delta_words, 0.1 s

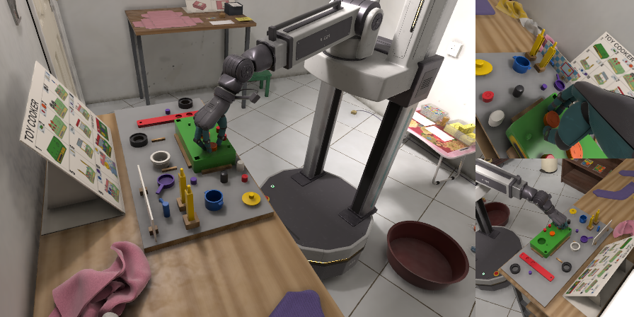R -53 554 778, 2 100 -2, -75 0 -66, 29, tips 15 24 122, 26 66 123, 5 69 122, -7 29 65, -17 31 56. Base. Camera 1473, 2 61 79, 100 -4 0

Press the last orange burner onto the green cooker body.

R right 2 up 14 near 2 open 12t500496500i499508500m501507500r499500506l500500507
